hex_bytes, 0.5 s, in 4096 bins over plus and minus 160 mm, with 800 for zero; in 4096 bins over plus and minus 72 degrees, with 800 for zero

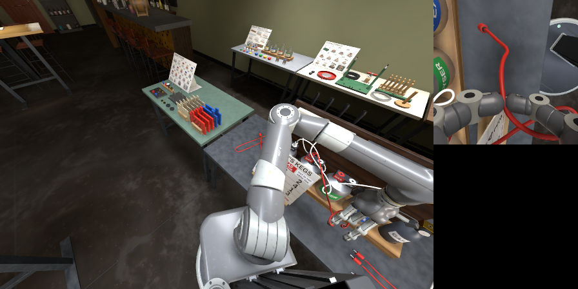R 546 643 161, 0 100 0, -75 0 -66, 0, tips 0 -14 158, 30 95 177, 0 9 160, -30 83 181. Base. Camera 1668, 0 77 64, 100 0 0

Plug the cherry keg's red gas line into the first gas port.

7AE77985E80280D898FF4800800800800800800800800800800800800800800800
